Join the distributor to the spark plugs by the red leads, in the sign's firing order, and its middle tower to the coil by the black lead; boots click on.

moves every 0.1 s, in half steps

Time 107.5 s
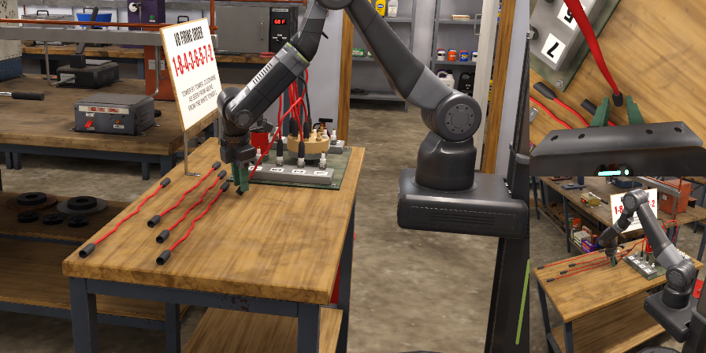C517 R486637665508598519551512415029e538507645

hold
R503498499500500500500
hold
R502498501500500500472
hold
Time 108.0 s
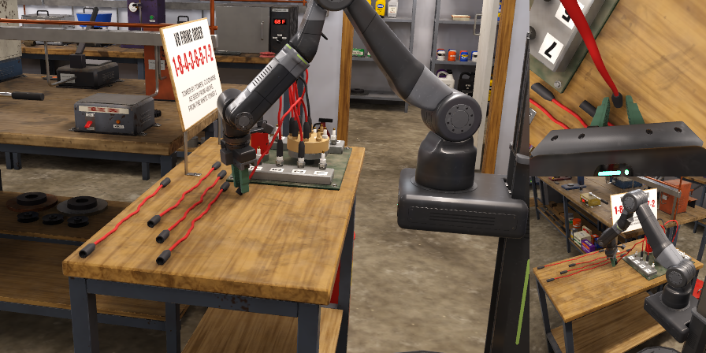C517 R486637665508598519551512415029e538508645

hold
hold
hold
hold
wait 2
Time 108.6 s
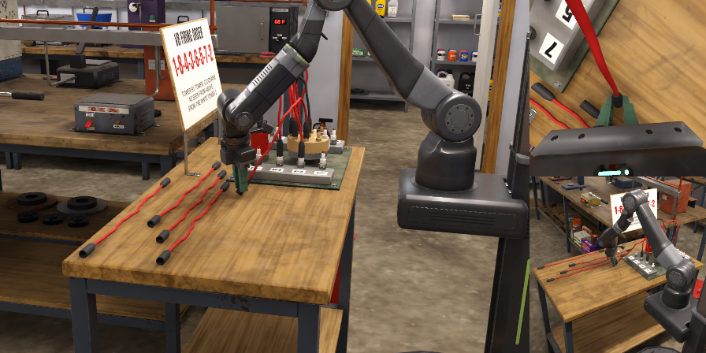C517 R486637665508598519551512415017e538508645

R506472502500496500500
R514444504498490499500
R540428509493472495500
R565428515489452491500
